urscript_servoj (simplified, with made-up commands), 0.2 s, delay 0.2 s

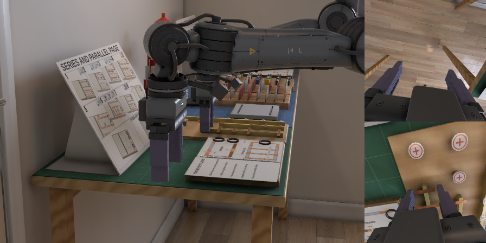R joints 9 1 2 69 -5 -78 3, 472 -265 36, 0 0 -100, -1 -100 0, 50. L joints 5 2 24 91 0 -97 -24, 429 419 146, 0 0 -100, 0 -100 0, 94. Torso joints 716. Base. Camera 214 1330 466, 20 -95 -25, -98 -20 0
right: servoj([0.1589, 0.0226, 0.0426, 1.2108, -0.0919, -1.3697, 0.0533])
right: rq_move(120)
left: servoj([0.0880, 0.0392, 0.4171, 1.5961, -0.0001, -1.6925, -0.4188])
left: rq_move(0)
set_torso([0.716])
set_base([0.000, 0.000, 0.0000])

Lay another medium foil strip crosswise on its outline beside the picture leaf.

right: servoj([0.1564, 0.0220, 0.0443, 1.2226, -0.0929, -1.3792, 0.0531])
right: rq_move(153)
